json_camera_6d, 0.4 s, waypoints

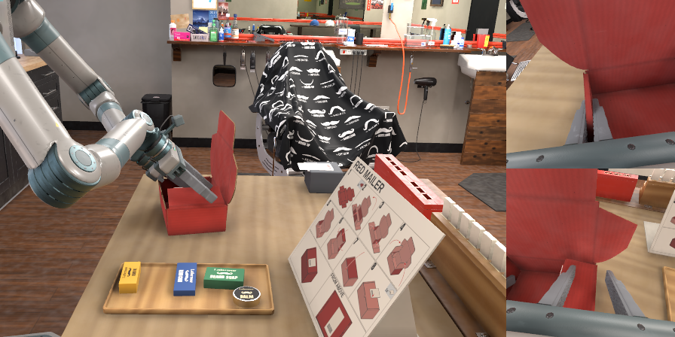R -118 61 1358, 65 62 43, 24 38 -90, 62. L -180 73 1590, 72 58 39, 25 30 -92, 9. Base. Camera 594, 3 -95 -31
{"right": {"position": [-0.118, 0.061, 1.358], "rotation": [0.720, -0.687, -0.099, 0.237, 0.377, -0.895], "gripper": 0.062}, "left": {"position": [-0.180, 0.073, 1.590], "rotation": [0.648, -0.758, -0.073, 0.251, 0.304, -0.919], "gripper": 0.009}, "base": [0.000, 0.000, 0.000]}

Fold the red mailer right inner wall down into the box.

{"right": {"position": [-0.123, 0.111, 1.382], "rotation": [0.724, -0.682, -0.107, 0.238, 0.392, -0.889], "gripper": 0.062}, "left": {"position": [-0.181, 0.079, 1.592], "rotation": [0.647, -0.759, -0.074, 0.251, 0.304, -0.919], "gripper": 0.000}, "base": [0.000, 0.000, 0.000]}
